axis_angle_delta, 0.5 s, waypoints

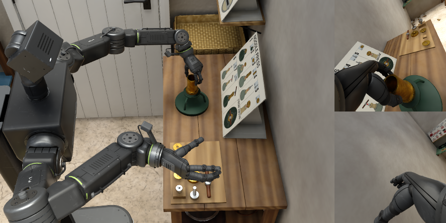R 525 -302 626, 96 27 -4, 27 -96 2, 81, tips 13 -10 103, 18 89 104, 3 90 105, -11 90 102, -24 88 86. L 576 421 168, 0 0 -100, -58 81 0, 52, tips 13 -7 105, 20 -71 105, 5 -72 105, -8 -33 52, -18 -33 47. Base. Camera 410 -873 1473, 2 65 -76, 100 -8 -4

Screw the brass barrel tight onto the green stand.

right position: -0.1 0.0 0.0; rotation: 0.51 0.86 0.02 0.1
left position: -0.1 0.1 0.0; rotation: 0.01 0.00 1.00 45.5; gripper: 5.2; thumb: 0.0 0.0 0.0; index: 0.0 0.1 0.0; middle: 0.0 0.0 0.0; ring: -0.1 -0.1 0.4; little: 0.0 0.0 0.2
base: 0.0 0.0 0.0
